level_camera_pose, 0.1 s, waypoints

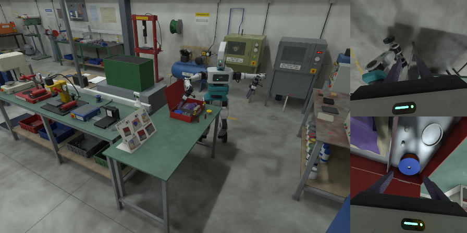R 52 1089 2131, -44 89 12, -29 -1 -96, 107. L 901 1069 2343, -29 95 6, -20 0 -98, 50. Base. Camera 1219, 0 50 87, 100 0 0
R513772783456589512471499404107 L725767836471595506480500402050 B500500500

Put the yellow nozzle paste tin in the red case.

R536768779463593501497499400085 L725767836471595507479500402050
